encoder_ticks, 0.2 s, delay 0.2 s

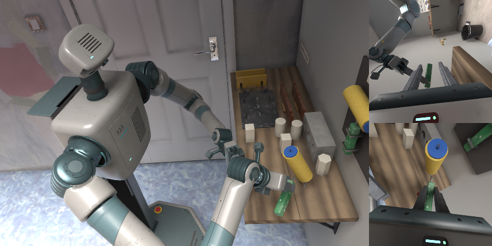R joints 55 22 -54 115 -134 87 -5, 639 17 145, 47 43 -77, 88 -33 35, 23. L joints 8 41 -41 125 64 -10 -118, 506 33 99, 54 -84 0, 0 0 -100, 54. Torso joints 736. Base. Camera 616 -579 997, -33 66 -67, 94 30 -16
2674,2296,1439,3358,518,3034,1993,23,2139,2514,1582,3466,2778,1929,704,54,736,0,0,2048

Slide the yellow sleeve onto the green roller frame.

2714,2228,1436,3347,612,3209,2216,16,2137,2512,1585,3467,2775,1927,705,54,735,0,0,2048
